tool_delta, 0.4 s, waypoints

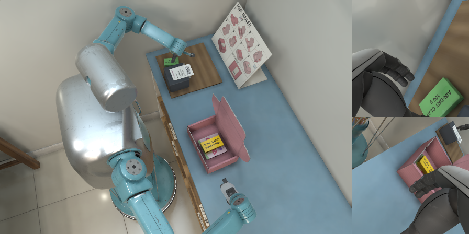R 180 1215 223, 25 97 -4, -40 14 90, 93, tips 15 -8 124, 21 101 125, 4 101 125. L -70 1266 1006, -24 97 1, 4 2 -100, 65, tips 15 -6 124, 21 -87 126, 4 -87 126. Base. Camera 1354, -4 90 44, 100 4 0

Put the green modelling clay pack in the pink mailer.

R500500500500500500499t500500500i500500500m500500500 L510496564500498498499t500500500i500500500m500499500
